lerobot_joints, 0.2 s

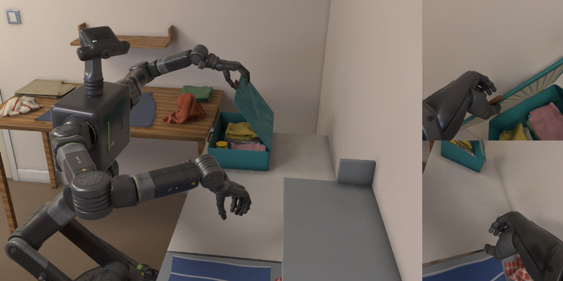R joints 96 55 -90 93 106 -56 -26, 532 -211 152, 0 1 -100, 52 86 1, 28, tips 15 25 124, 21 68 125, 4 69 125, -13 69 122, -27 71 109. L joints 115 103 -89 114 76 -48 19, 449 507 308, 47 3 -88, -88 -6 -48, 30, tips 15 -25 125, 21 -69 125, 4 -69 125, -13 -70 122, -28 -72 109. Torso joints 242. Base. Camera 731 -1336 951, -20 88 -44, 98 22 0
{"right_j1.pos": 96.2, "right_j2.pos": 55.0, "right_j3.pos": -90.4, "right_j4.pos": 92.7, "right_j5.pos": 106.3, "right_j6.pos": -56.1, "right_j7.pos": -25.9, "right_grip.pos": 29, "right_thumb_x.pos": 15.0, "right_thumb_y.pos": 25.1, "right_thumb_z.pos": 124.5, "right_index_x.pos": 21.1, "right_index_y.pos": 68.3, "right_index_z.pos": 125.0, "right_middle_x.pos": 3.8, "right_middle_y.pos": 68.5, "right_middle_z.pos": 125.0, "right_ring_x.pos": -12.7, "right_ring_y.pos": 68.7, "right_ring_z.pos": 121.6, "right_little_x.pos": -27.4, "right_little_y.pos": 70.5, "right_little_z.pos": 109.0, "left_j1.pos": 115.4, "left_j2.pos": 103.1, "left_j3.pos": -88.8, "left_j4.pos": 113.9, "left_j5.pos": 75.7, "left_j6.pos": -48.1, "left_j7.pos": 19.4, "left_grip.pos": 31, "left_thumb_x.pos": 14.8, "left_thumb_y.pos": -24.7, "left_thumb_z.pos": 124.7, "left_index_x.pos": 21.2, "left_index_y.pos": -69.4, "left_index_z.pos": 125.0, "left_middle_x.pos": 4.0, "left_middle_y.pos": -69.4, "left_middle_z.pos": 125.3, "left_ring_x.pos": -12.8, "left_ring_y.pos": -69.7, "left_ring_z.pos": 122.0, "left_little_x.pos": -27.6, "left_little_y.pos": -72.0, "left_little_z.pos": 109.3, "t1.pos": 242.0, "forward.pos": 0.0, "left.pos": 0.0, "turn_left.pos": 0.0}

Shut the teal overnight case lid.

{"right_j1.pos": 96.2, "right_j2.pos": 55.0, "right_j3.pos": -90.4, "right_j4.pos": 92.8, "right_j5.pos": 106.3, "right_j6.pos": -56.1, "right_j7.pos": -25.9, "right_grip.pos": 30, "right_thumb_x.pos": 14.8, "right_thumb_y.pos": 25.0, "right_thumb_z.pos": 124.4, "right_index_x.pos": 20.7, "right_index_y.pos": 69.2, "right_index_z.pos": 124.8, "right_middle_x.pos": 3.8, "right_middle_y.pos": 68.6, "right_middle_z.pos": 125.0, "right_ring_x.pos": -13.1, "right_ring_y.pos": 68.3, "right_ring_z.pos": 121.5, "right_little_x.pos": -27.7, "right_little_y.pos": 70.2, "right_little_z.pos": 109.1, "left_j1.pos": 115.0, "left_j2.pos": 105.5, "left_j3.pos": -89.4, "left_j4.pos": 115.9, "left_j5.pos": 74.8, "left_j6.pos": -45.9, "left_j7.pos": 19.6, "left_grip.pos": 29, "left_thumb_x.pos": 14.7, "left_thumb_y.pos": -26.4, "left_thumb_z.pos": 124.5, "left_index_x.pos": 21.2, "left_index_y.pos": -69.5, "left_index_z.pos": 125.0, "left_middle_x.pos": 3.7, "left_middle_y.pos": -69.0, "left_middle_z.pos": 125.0, "left_ring_x.pos": -12.8, "left_ring_y.pos": -69.5, "left_ring_z.pos": 122.0, "left_little_x.pos": -27.6, "left_little_y.pos": -71.5, "left_little_z.pos": 109.3, "t1.pos": 242.1, "forward.pos": -0.1, "left.pos": 0.0, "turn_left.pos": 0.0}
